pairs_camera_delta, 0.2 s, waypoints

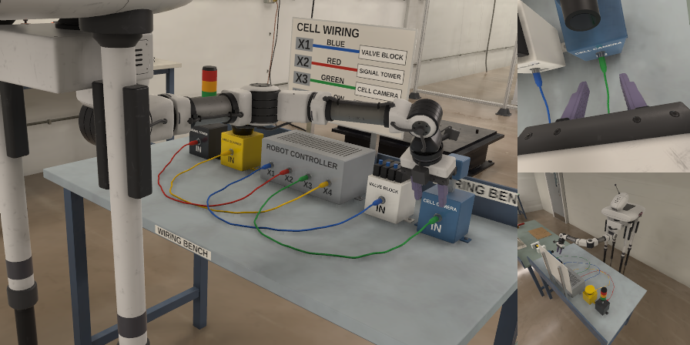R 399 58 1294, 24 76 60, 75 25 -62, 50. Base. Camera 584, 5 -94 -33

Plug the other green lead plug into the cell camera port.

position x=-37 y=-42 z=-67 rotation rx=+0.0 ry=+0.6 rz=+0.5 | base forward=+0 left=+0 turn_left=+0.0
